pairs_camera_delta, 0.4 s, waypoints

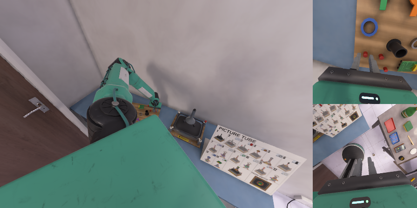R 493 298 137, 1 68 73, 65 55 -52, 18. L -6 62 1040, 5 56 83, -97 -17 17, 26. Base. Head 59 47. Camera 843, 0 -68 -73

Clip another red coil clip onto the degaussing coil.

R: position x=+0 y=+0 z=+0 rotation rx=+0.1 ry=+0.0 rz=+0.0 | L: position x=+1 y=+9 z=+10 | base forward=+0 left=+0 turn_left=+0.0 | head pan=-0.2 tilt=+0.0
